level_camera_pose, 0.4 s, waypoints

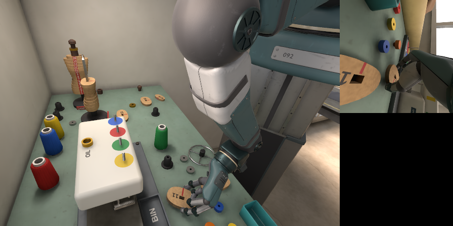R 80 460 272, -67 72 14, -21 0 -98, 35, tips 15 11 124, 15 78 125, 7 44 65. Base. Camera 478, 4 54 84, 100 -7 0
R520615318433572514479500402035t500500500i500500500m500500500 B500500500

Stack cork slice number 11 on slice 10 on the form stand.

R515592318423562512482498402020t499507500i501494499m500501499
